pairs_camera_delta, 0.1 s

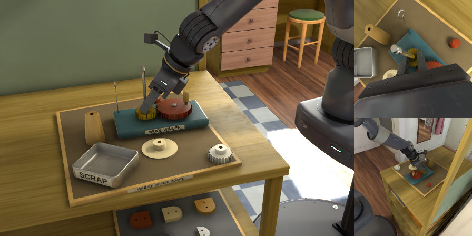R -72 -33 925, -54 66 53, 22 -49 84, 22. Base. Camera 499, -2 -87 -50

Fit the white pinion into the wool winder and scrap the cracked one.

position x=-2 y=-4 z=-4 rotation rx=+0.1 ry=+0.0 rz=-0.2 grip=-6 | base forward=+0 left=+0 turn_left=+0.0
